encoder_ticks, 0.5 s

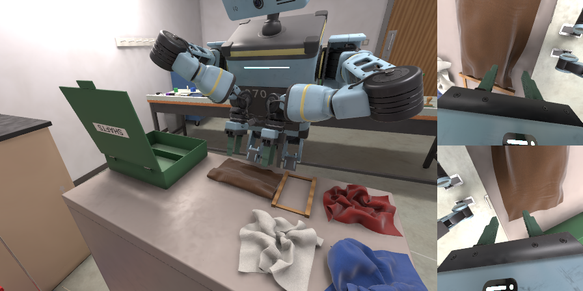R joints 131 6 -129 141 57 -71 58, 293 -77 39, 32 -2 -95, 94 -9 32, 53. L joints 111 21 -112 139 51 -86 27, 319 71 39, 33 -3 -94, -94 9 -33, 51. Torso joints 417. Base. Camera 946 226 420, -78 -44 -44, -47 88 -5
3535,2113,584,3656,2695,1243,2704,53,3306,2292,769,3626,2628,1064,2360,51,417,0,0,2048

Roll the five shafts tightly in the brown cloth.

3592,2203,623,3515,2930,1379,2402,76,3351,2325,851,3484,2847,1145,2144,76,417,0,0,2048
